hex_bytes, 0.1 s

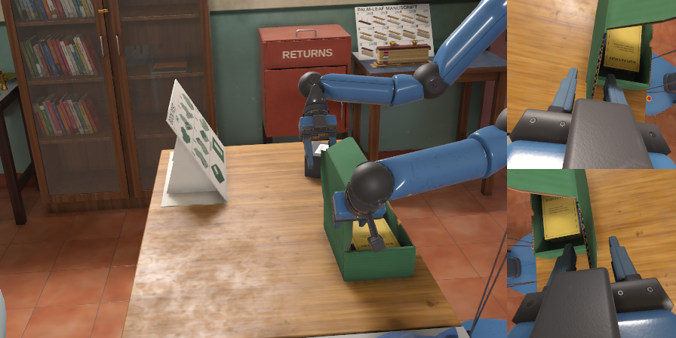R 154 611 1400, 6 71 -70, -100 1 -8, 52. L 178 611 1094, -6 71 70, 100 0 8, 42. Base. Camera 788, -2 41 91, 100 4 0

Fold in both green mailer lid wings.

80A7F47FC80080080073880880A7FC8008008008D5800800800
